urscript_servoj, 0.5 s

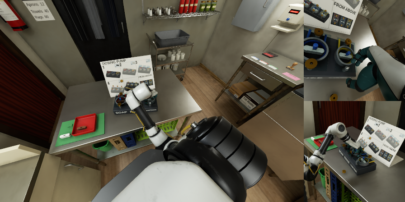R joints 11 2 115 -30 -102 47, 414 -329 140, 0 -1 -100, 50 -86 1, 42, tips 15 18 124, 24 76 125, 6 75 125, -10 40 66, -22 39 59. Torso joints 444. Base. Head -40 50. Camera 51 -53 683, 49 -41 -77, -64 -77 0
servoj([0.1878, 0.0388, 1.9990, -0.5305, -1.7873, 0.8211])
rq_move(143)
set_thumb([0.015, 0.018, 0.124])
set_index([0.024, 0.076, 0.125])
set_middle([0.006, 0.075, 0.125])
set_ring([-0.010, 0.040, 0.066])
set_little([-0.022, 0.039, 0.059])
set_torso([0.444])
set_base([0.000, 0.000, 0.0000])
set_head([-0.6980, 0.8715])

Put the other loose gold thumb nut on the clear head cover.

servoj([-0.2338, 0.3112, 2.2696, 0.1457, -1.3822, 0.2749])
set_middle([0.006, 0.076, 0.125])
set_little([-0.021, 0.039, 0.059])
set_base([0.000, 0.000, 0.0002])
